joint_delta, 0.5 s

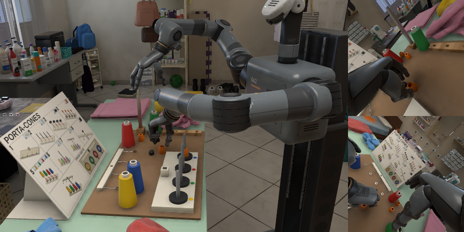R joints 65 120 -48 121 -76 62 -152, 460 -297 271, 0 0 -100, 100 0 0, 96, tips 17 -13 122, 29 106 123, 6 107 125, -18 107 121. L joints 90 25 -82 91 -111 49 -140, 446 -206 61, 1 -2 -100, -59 80 -2, 34, tips 17 -21 124, 26 -72 124, 6 -73 125, -13 -40 66. Torso joints 559. Camera 749 888 623, -29 -88 -37, -95 32 -3

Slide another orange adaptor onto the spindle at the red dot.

Rt500500500i500500500r500500500 L485488484492476485511485t500493500i500507500m500509500r500500500
